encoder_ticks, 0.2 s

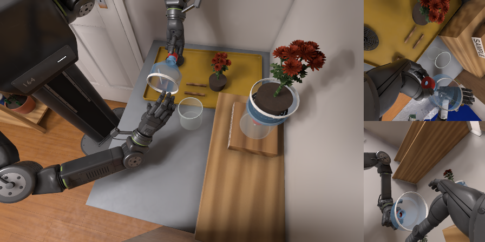R joints 56 14 -89 75 -145 -54 -106, 444 156 214, -40 91 10, 57 16 80, 81, tips 13 -28 93, 18 106 93, 3 107 94, -11 107 91, -25 103 73. L joints 144 13 133 127 -111 -70 6, 379 305 230, 40 -91 -10, -6 -14 99, 25, tips 14 -20 104, 21 -58 105, 5 -57 105, -9 -36 47, -18 -35 43. Torso joints 690. Base. Camera 728 -19 680, -33 31 -89, 76 64 -6
2687,2206,1036,2898,403,1430,841,81,13,-28,93,18,106,93,3,107,94,-11,107,91,-25,103,73,3688,2197,3563,3488,784,1250,2115,25,14,-20,104,21,-58,105,5,-57,105,-9,-36,47,-18,-35,43,690,0,0,2048

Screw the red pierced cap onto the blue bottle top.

2687,2210,1037,2905,404,1433,840,81,13,-27,92,18,105,93,3,106,94,-11,107,91,-25,102,73,3689,2196,3564,3489,785,1251,2115,10,16,-43,97,18,-46,102,5,-45,101,-9,-36,47,-18,-35,43,690,0,0,2048
